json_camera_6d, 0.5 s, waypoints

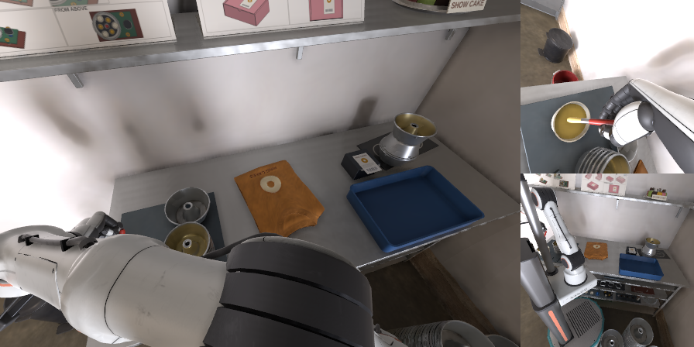R -390 228 592, 30 52 80, -76 -38 52, 7, tips 20 51 176, 33 79 177, 10 79 179, -14 61 79, -31 59 72. Base. Head 26 50. Camera 1645, 0 -64 -77
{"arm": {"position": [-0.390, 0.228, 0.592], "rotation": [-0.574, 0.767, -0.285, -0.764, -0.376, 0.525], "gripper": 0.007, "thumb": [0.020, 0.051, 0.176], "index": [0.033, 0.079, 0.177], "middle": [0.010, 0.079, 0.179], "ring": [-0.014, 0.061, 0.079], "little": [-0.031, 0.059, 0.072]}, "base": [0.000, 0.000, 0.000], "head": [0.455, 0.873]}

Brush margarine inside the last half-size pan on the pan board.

{"arm": {"position": [-0.389, 0.227, 0.592], "rotation": [-0.574, 0.767, -0.285, -0.764, -0.376, 0.525], "gripper": 0.000, "thumb": [0.024, 0.067, 0.171], "index": [0.031, 0.068, 0.173], "middle": [0.009, 0.074, 0.176], "ring": [-0.015, 0.061, 0.079], "little": [-0.030, 0.059, 0.073]}, "base": [0.000, 0.000, 0.000], "head": [0.455, 0.873]}
